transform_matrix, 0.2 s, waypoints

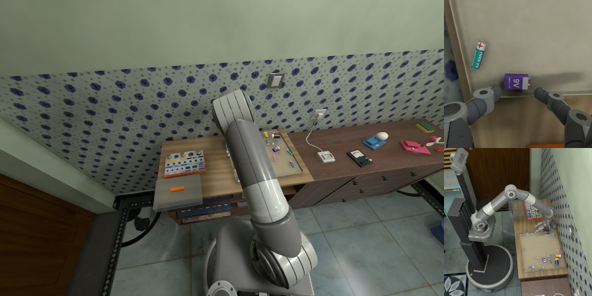R 670 152 907, 0 0 -100, -99 -17 0, 51, tips 0 -38 176, 30 124 157, 0 36 179, -30 124 157. Base. Camera 16 162 1652, 62 4 -78, 7 -100 0
matrix: 0.166 -0.986 -0.002 0.670 -0.986 -0.166 0.002 0.152 -0.003 0.002 -1.000 0.907; gripper: 0.051; thumb: 0.000 -0.038 0.176; index: 0.030 0.124 0.157; middle: 0.000 0.036 0.179; ring: -0.030 0.124 0.157
base: 0.000 0.000 0.000

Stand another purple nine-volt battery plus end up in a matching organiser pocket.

matrix: 0.170 -0.985 -0.002 0.670 -0.985 -0.171 0.002 0.153 -0.003 0.002 -1.000 0.896
